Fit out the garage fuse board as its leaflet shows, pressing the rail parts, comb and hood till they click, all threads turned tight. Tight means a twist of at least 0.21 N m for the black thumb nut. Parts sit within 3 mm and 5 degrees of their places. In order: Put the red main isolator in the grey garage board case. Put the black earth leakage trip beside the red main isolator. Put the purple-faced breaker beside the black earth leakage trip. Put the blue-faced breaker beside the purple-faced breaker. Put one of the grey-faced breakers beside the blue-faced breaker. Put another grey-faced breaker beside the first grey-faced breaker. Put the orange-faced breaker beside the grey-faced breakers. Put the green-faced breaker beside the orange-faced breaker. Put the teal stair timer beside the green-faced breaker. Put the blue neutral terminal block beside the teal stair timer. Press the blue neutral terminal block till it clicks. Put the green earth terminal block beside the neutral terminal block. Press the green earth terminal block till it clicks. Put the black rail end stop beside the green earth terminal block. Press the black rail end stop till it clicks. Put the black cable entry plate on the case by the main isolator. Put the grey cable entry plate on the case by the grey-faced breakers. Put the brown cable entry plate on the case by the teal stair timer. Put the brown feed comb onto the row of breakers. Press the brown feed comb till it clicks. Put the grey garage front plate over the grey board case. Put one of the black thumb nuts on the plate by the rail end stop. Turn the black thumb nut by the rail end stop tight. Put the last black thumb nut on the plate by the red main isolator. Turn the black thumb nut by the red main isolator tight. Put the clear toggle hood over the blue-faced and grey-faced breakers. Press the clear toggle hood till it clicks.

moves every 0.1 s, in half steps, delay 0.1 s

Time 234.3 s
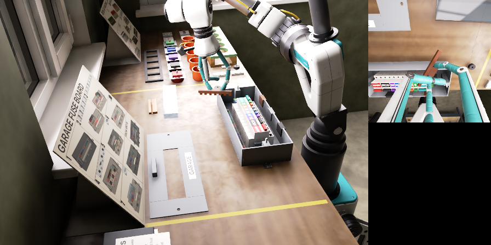C534 R519638499517599502546490588043t500539671i519510701m480510701e517560585

R610498429518588496500
R608498430518586496500
R606500434519584493500e515464429
R597504438517578494500e502484435
R573518454513558496500e485508450
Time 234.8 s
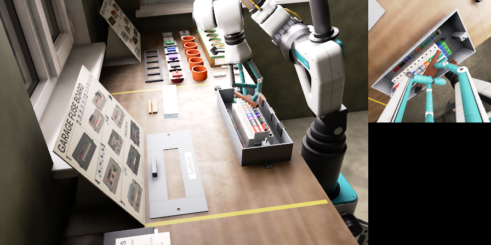C534 R546638482523597503592478533043t500539671i519510701m480510701e522546564

R544530472508536498500e480518467
R521534488504516498500e481520483
R508530494
R504520498
R504512498
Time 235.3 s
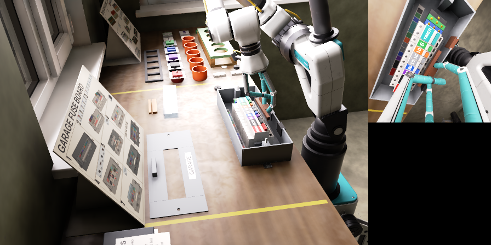C534 R554644477525597503596475511043t500539671i519510701m480510701e520548559

R502504499
hold
hold
R498502496500502500500
R493508495
R493512495
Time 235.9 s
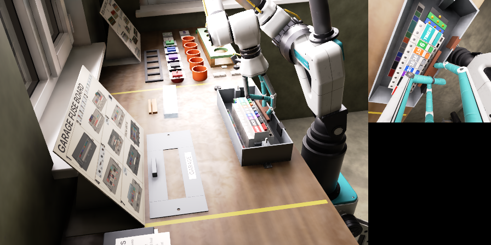C534 R554645477525597503596475511043t500539671i519510701m480510701e519549559

R498514496
R501514497500500500500
R504514498
hold
hold
